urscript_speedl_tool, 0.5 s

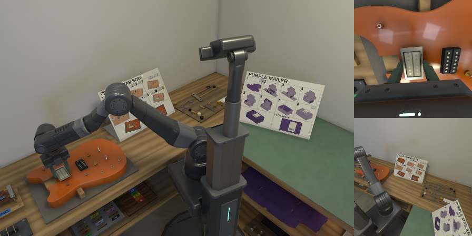R -579 932 888, 0 100 0, 77 0 64, 49. Base. Camera 1869, -2 59 81, 100 4 0

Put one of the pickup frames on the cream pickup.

speedl(in_tool([0.000, 0.000, 0.018, 0.00, 0.00, 0.00]), a=5)
rq_move(165)
set_base([0.000, 0.000, 0.000])
